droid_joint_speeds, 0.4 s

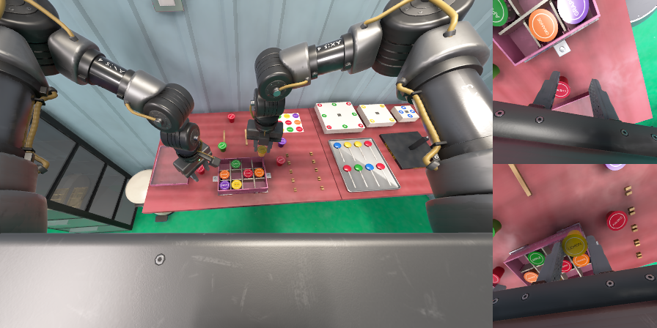R joints 102 7 -113 103 -67 7 12, 476 -60 97, 0 0 -100, -12 -99 0, 36. L joints 105 18 -126 128 -56 -7 -114, 393 163 65, 0 0 -100, -79 61 0, 45. Torso joints 719. Base. Head 0 60. Camera 117 -1 598, 50 0 -86, 0 -100 0

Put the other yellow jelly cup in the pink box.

[-0.08, -0.25, 0.08, -0.06, -0.04, -0.05, 0.32, 0.68, 0.00, -0.01, 0.00, 0.00, 0.00, 0.00, 0.01, 0.59, 0.000, 0.000, 0.000, 0.000, 0.00, 0.00]
